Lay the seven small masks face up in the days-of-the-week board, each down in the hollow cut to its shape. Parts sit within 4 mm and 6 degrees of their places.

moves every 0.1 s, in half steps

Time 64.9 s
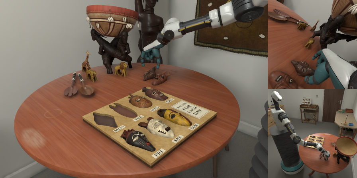C525 R517596521498600501413498549044t515506624i515587626m507543574r490540566l479539559e602522465

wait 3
R502496495
hold
R502496495
hold
hold
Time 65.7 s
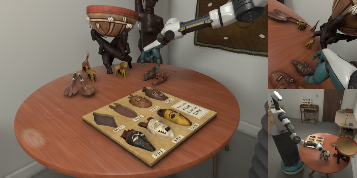C525 R517596520498600501413498549044t515506624i515587626m507543574r490540566l479539559e603522465

R501504497
R501514497
R501528497
R504538498
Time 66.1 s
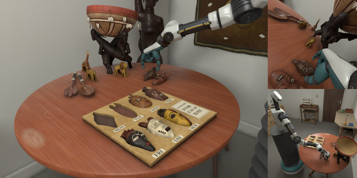C525 R517599521498600501413498549044t515506624i515587626m507543574r490540566l479539559e600523463

R503542497
R500536496
R500522496
R503508497
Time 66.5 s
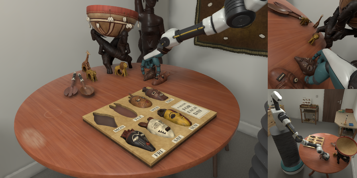C525 R517607521498600501413498549044t515506624i515587626m507543574r490540566l479539559e593525458

hold
hold
Rt500501500
hold
hold
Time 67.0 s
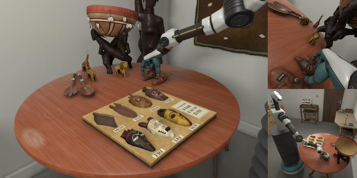C525 R517607521498600501413498549044t515506624i515587626m507543574r490540566l479539559e592525458

R502500495500500500500t500512500i500488500
hold
Ri500489500
Rt500502500i500498500
Rt501509500i501491499m500500499r500500498l500501499
Rt501517498i502484497m500500497r500500497l500500497
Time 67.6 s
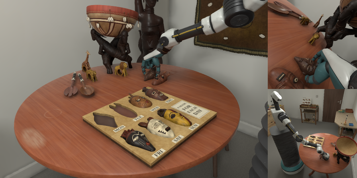C525 R517607521499600501413499549037t515509624i515579626m507543574r490540566l479539559e591525458

Rt501520498i502482497
Rt501522497i501482496m500500497r500500497l501500497
R503492497i501482497m500500497r500500497
R503480497m500500497l501501498
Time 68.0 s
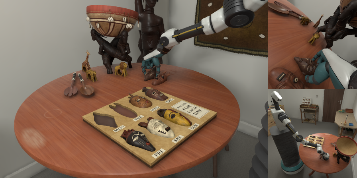C525 R518607521499600501413499549035t515510624i515577625m507543570r490540562l479539556e592525458

R499458494t501522498m500500497r500500497l500500498
R497430484501496502500
R488422464500488500500i502480496m500500497r500501497l500500498
R477436438500480500500
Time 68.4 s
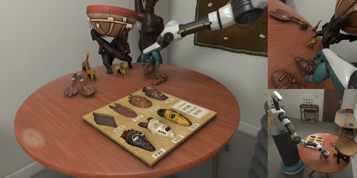C525 R517598519498600501412498547035t515511625i515578625m507543567r491540559l479539554e603523464

R464460413500472500500
R455482393500466500500t501520497m500501498r499501498l500501499
R449492383498462501500
R446496377498460501500
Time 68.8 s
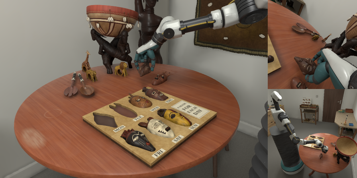C525 R508592498498600501403498525035t515511625i514578625m507544564r490542557l479540552e605525463

R444496378500458500500
R446498377500458500500m500501499r500502499l500501499
R446496377498458501500
R447496379498460501500
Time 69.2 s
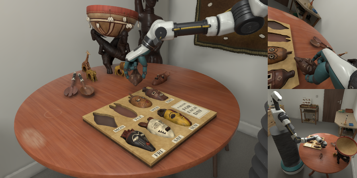C525 R496592473498600500400498496036t515511624i514578625m507545563r490543556l478541551e598532453

R447496379500460500500
R446496377500458500500
R446496377500458500500
R447496379500458500500
